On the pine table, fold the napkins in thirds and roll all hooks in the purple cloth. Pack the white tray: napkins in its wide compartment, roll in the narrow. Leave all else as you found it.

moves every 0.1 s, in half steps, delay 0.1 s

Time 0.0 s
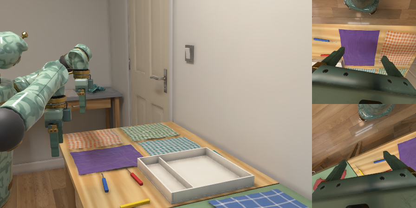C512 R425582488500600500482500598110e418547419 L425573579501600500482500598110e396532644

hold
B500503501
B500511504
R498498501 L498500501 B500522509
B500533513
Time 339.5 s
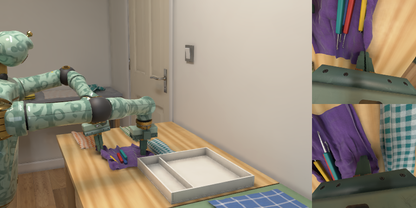C512 R486625589496599510592500540000e451561524 L438622593515599501409514461002e391547650

L475500494
L475502494
L475502494
L474504492
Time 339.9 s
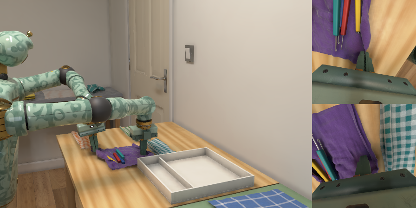C512 R486625589496599510592500540000e451561524 L432622591515599501409514461002e390547651

L477504493
L486502495
L493500498
hold
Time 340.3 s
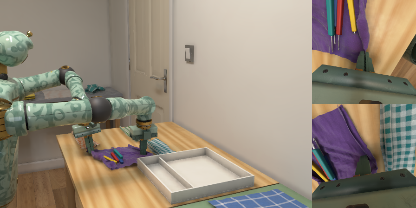C512 R486625589496599510592500540000e451561524 L429623590515599501409515461002e390547651

hold
R499480498 L500502500489502496500
R496458498 L501504502478504492500
R494450499 L502502503474504490500
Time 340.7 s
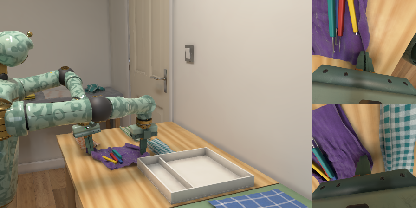C512 R486621589496599510592500540000e451558523 L429624590518598493409514461002e387550655

R490458497500500500507 L501502502474504490500
R485468491 L502502499473504488500
R479474486500496500506 L500502500471504489500
R470476478500494500500 L500500500470504490500
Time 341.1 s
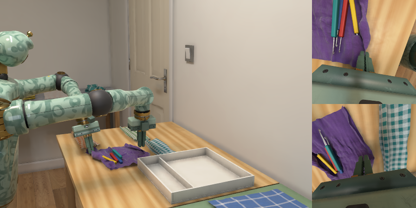C512 R483614588496599510591499541010e452553519 L430624591525593474409514461002e377558664

R461478472500492500508 L500500500470504490500
R454482467500490500500 L500500500471502492500
R451484467500488500503 L500500500474502492500e460526521
R451488470500486500500 L500500500479502493500
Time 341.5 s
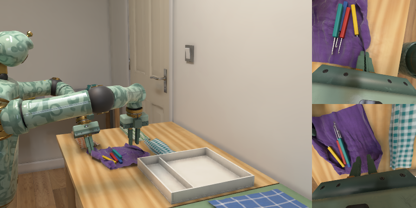C512 R474610582496599510588499547021e455548508 L430624591530584454409511461002e368565670

R451492472500488500500 L499500498486502495500
R454498477500488500500 L499500498
R457502483500488500500
R457506487500488500500
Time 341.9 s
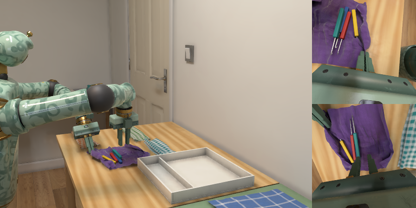C512 R465610577496599510584498555021e456546501 L430624591531580449409511461002e365567671

R455510491499490498500
R455516494497490500500
R454518496497488500500
R453522498496486498500
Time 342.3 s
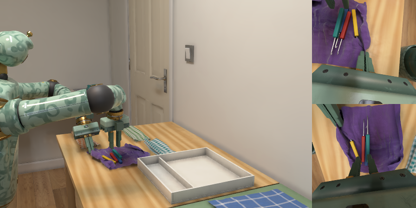C512 R455613576496600508579498561021e456547500 L430624591531580449409510461002e365567671

R457524500498488497500
R473516501
R489504499500498500500
R497498500
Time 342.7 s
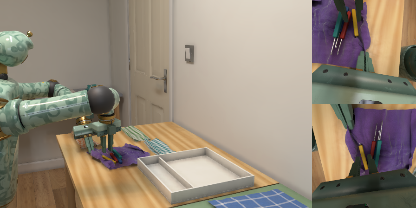C512 R449617576497600506576498565021e456548502 L430624591531580449409510461002e365567671

hold
R500500500
R497506500497500500500
R494514502
R492516503496498498500
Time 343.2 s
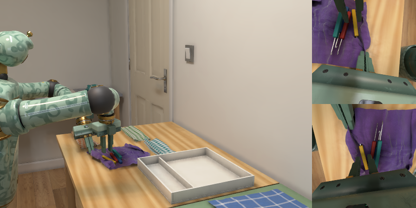C512 R449618576497600505575498566021e456548503 L430624591531580449409511461002e365567671

R491516502496498498500
R491516502496500498500
R493518501496500498500
R493518501496498498500
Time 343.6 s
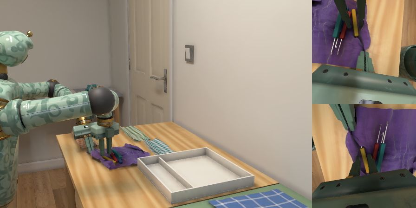C512 R448621576499600502575499566021e456550506 L430624591531580449409511461002e365567671

R491516502496498498500
hold
R497502500499500498500
hold
